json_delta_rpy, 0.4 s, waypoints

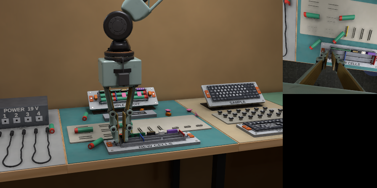R 859 -234 47, 0 0 -100, -100 -1 0, 15. Base. Camera 1064 738 421, -26 -93 -24, -96 27 0

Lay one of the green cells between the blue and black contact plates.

{"arm": {"position": {"x": -0.3, "y": -1.0, "z": 9.2}, "rotation": {"roll": 0.0, "pitch": 0.0, "yaw": -0.5}, "grip": 0.07}, "base": {"forward": 0.1, "left": 0.0, "turn_left": 0.0}}
